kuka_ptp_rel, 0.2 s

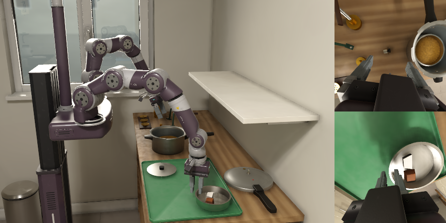R joints 26 59 19 71 0 31 -90, 481 -393 911, 0 0 -100, 90 -43 0, 24. L joints 29 10 63 78 52 22 -98, 446 328 1011, 36 -14 -92, -36 -93 0, 94. Torso joints 846. Base. Camera 174 -1520 1601, 16 94 -29, 99 -16 0

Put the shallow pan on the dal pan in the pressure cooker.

R: PTP_REL {A1 -0.07, A2 2.36, A3 0.04, A4 -1.69, A5 -0.04, A6 -0.55, A7 0.15}
L: PTP_REL {A1 0.07, A2 -0.15, A3 0.12, A4 0.04, A5 0.09, A6 0.02, A7 -0.15}
